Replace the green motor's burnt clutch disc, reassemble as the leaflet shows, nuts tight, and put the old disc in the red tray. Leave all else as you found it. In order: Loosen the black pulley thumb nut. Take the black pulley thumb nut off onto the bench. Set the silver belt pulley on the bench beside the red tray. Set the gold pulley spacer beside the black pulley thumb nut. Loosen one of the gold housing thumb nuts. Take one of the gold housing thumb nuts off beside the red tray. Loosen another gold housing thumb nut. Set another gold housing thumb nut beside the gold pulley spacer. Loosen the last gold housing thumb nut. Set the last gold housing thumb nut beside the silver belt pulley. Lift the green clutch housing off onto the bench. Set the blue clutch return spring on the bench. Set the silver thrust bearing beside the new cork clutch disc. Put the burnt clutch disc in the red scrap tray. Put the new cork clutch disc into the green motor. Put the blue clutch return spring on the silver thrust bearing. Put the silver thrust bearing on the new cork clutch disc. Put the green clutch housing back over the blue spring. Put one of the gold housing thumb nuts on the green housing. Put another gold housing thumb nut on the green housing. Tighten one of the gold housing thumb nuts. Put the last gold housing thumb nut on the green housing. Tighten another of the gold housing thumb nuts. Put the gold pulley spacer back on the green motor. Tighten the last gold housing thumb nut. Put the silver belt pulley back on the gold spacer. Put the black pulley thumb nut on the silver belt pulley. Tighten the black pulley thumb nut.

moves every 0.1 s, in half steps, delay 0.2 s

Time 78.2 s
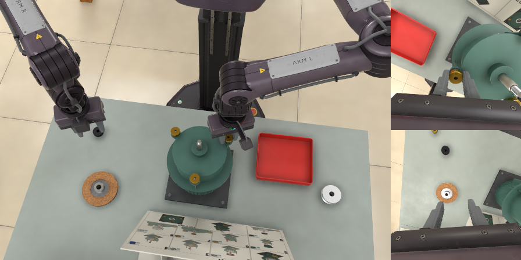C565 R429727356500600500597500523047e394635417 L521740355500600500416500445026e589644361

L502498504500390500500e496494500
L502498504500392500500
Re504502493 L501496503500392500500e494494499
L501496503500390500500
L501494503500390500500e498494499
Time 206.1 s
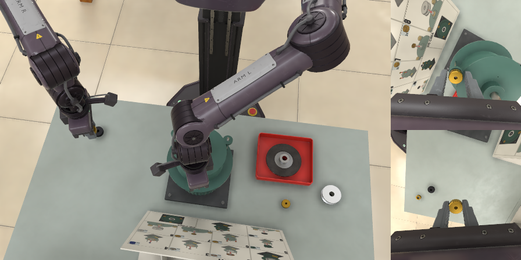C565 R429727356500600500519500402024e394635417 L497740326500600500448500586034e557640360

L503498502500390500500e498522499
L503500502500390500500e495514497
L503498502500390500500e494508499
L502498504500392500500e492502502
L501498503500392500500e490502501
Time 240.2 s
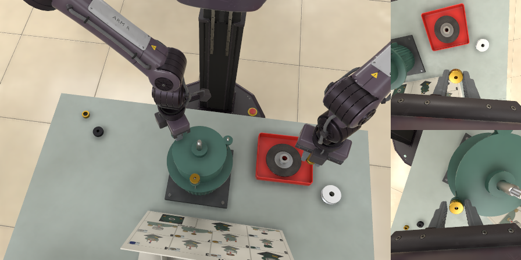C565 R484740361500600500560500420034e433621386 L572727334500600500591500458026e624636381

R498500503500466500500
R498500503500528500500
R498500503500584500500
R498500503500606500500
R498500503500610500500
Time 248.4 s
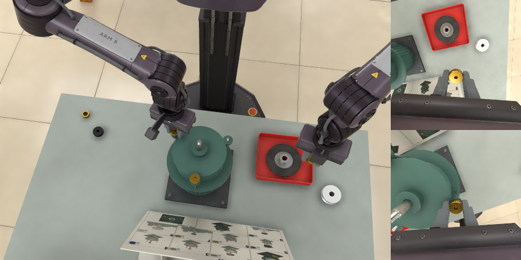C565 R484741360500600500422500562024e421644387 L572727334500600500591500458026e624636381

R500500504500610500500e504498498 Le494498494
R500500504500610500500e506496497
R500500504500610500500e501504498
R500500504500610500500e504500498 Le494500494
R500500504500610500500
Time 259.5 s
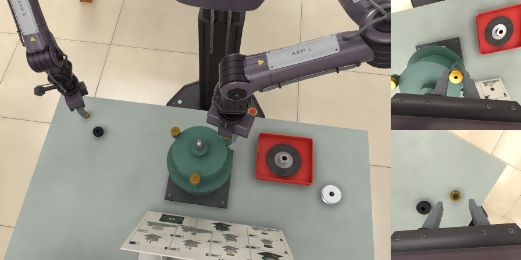C565 R400781404500600500464500593051e385653449 L520736355500600500591500458026e588637361

R502524501 L503502502
R503544502 L503504502
R502552501 L502508501
R502548501497498501462 L502512501
R502528504 L503514502
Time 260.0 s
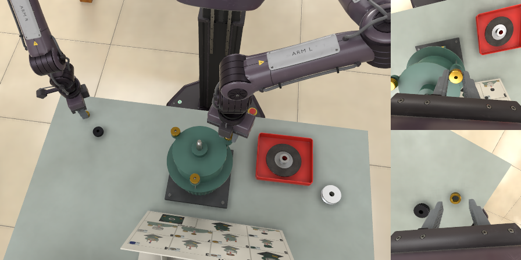C565 R400788404500600501464499593051e386657443 L520737355500600500591500458026e587638361

R502508504500500500500 L502512504
L502506504
hold
hold
hold
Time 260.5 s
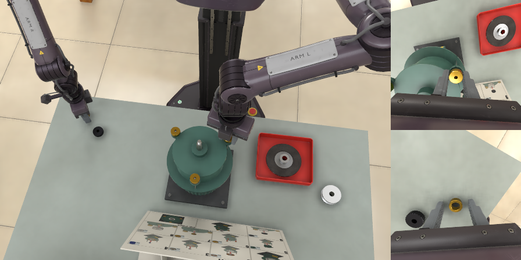C565 R400794404500600500464500593034e387660440 L520740355500600500591500458026e587639360

hold
hold
R503464499 L502502504500546500500
R507428492500496500500 L502502504500592500500
R516414477500484500500 L502502504500610500500e484476500
R528414461500472500500 L503500502500612500500
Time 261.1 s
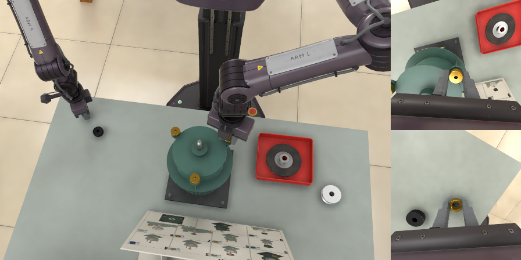C565 R400786403500600500463500593025e385656445 L520740355500600500572500430026e587638360

R534416450500468500500 L503500502500612500500
R537420445502466501500 L503500502500610500500e483470502
R538422443502464501500 L503500502500608500500
R538420443500464500500 L503500502498608499500
R537420445500464500500 L502500501498610499500e477474503
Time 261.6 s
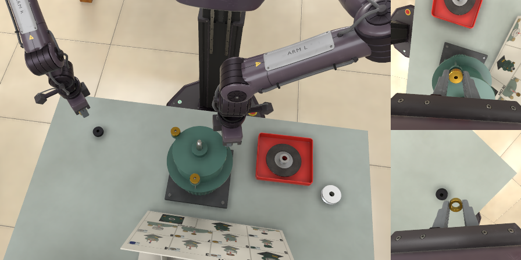C565 R408766391500600500440500580025e385651445 L520740355500600500485500401026e583630361

R536422447500464500500 L502500501500610500500
R536422447500464500500 L503500499500610500500
R537422445500464500500 L503500499498610499500e488492500
R537422445502464501500 L503500499498608499500e497504498
R538422443502466501500e517468440 L503500499500608500500
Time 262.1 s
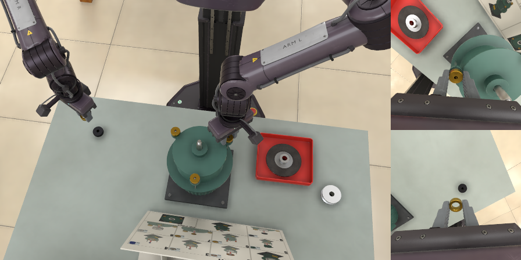C565 R417745375500600499416500554025e386647435 L521740355500600500407500464026e579624362

R537422445500466500500e522450439 L503500499500610500500e498506499
R533422448500466500500e530436441 L500500500498610499500
R532430454500470500500e529436450 L500500500500608500500e498506499
R527444462500474500500e528446461 L500500500500610500500
R515468479e519468476 L500500500500610500500e499502497
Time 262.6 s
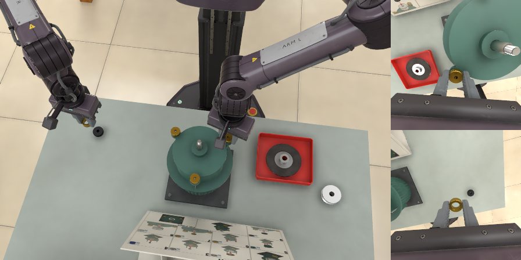C565 R426724360500600500403500524025e392634421 L521740355500600500422500562026e579624362

R505490496500496500500e509488489 L500500500499610502500e504508498
L500500500499610502500e501510498
L500500500500610500500
L499500502500608500500e498500499
L499500502500610500500e497506498
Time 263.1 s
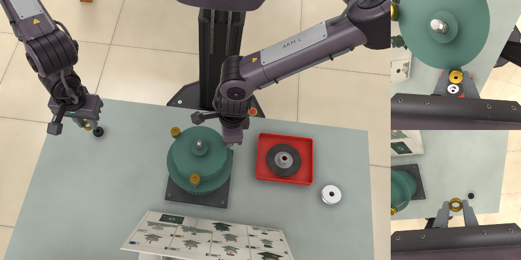C565 R429718356500600500401500515025e394629418 L521740355500600500515500599026e578623362

L499500502500610500500e497506498
L501500503500604500514
L501500503500570500508
L501500503500524500500
L501500503500464500500
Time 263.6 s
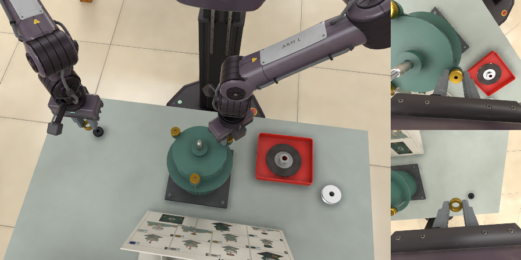C565 R429718356500600500401500515025e394629418 L521740355500600500592500539026e578622362

L501500503500414500500
L503498502500392500500
L503498502499390502500
L503500502499390502500
L503500502500390500500e509526496
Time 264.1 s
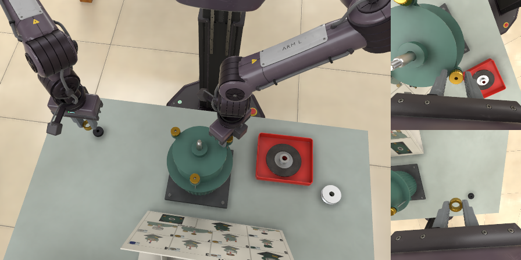C565 R429718356500600500401500515025e394629418 L520740355500600500553500585034e582628361

L502498501500392500500
L502498501500392500500
L502500501500390500500
L501500503500390500500
L502498504500390500500e510522499
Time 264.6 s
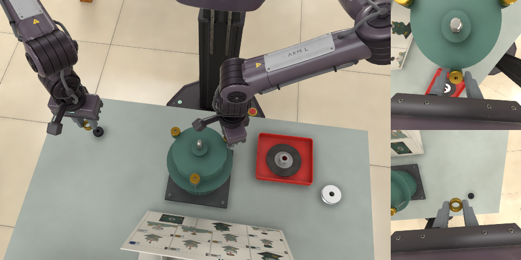C565 R429718356500600500401500515025e394629418 L521740355500600500444500583034e586636360

L503498502500392500500
L501500503500392500500
L501500503498390499500
L502498501498390499500e503518499
L502498501499390502500e502504501
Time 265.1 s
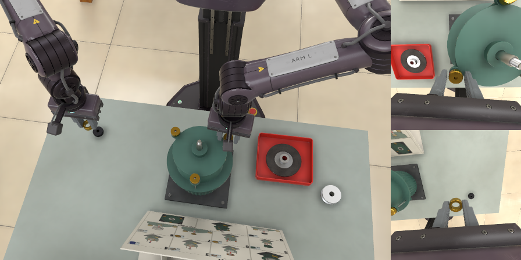C565 R429718356500600500401500515025e394629418 L520740355500600500400500503034e588643360

L502500501499390502500e500500500
L503498502500392500500
Re504496493 L503498502500392500500e496498500
L502500504500390500500e494494499
L501498503500390500500e498504499
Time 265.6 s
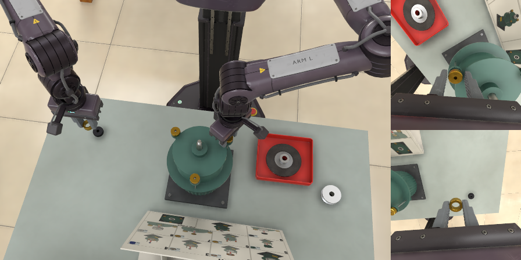C565 R429718356500600500401500515025e394629418 L521740355500600500447500415034e589644361

L502500501500390500500e498502499
L502500501500390500500e498502499
L502498501499392502500e500500500
Re504494493 L502498504499390502500e500498500
L502498504500396500479
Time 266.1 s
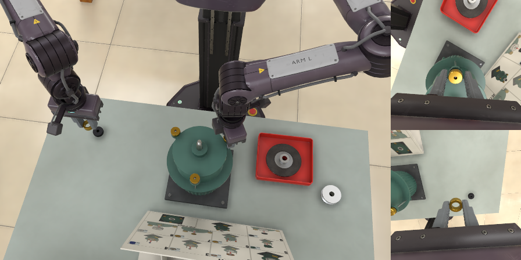C565 R429718356500600500401500515025e394629418 L520740355500600500556500417034e589644360

L502500504502432501500
hold
L502500501500536500500e497488498
L502498501500586500500
L502498501500606500500
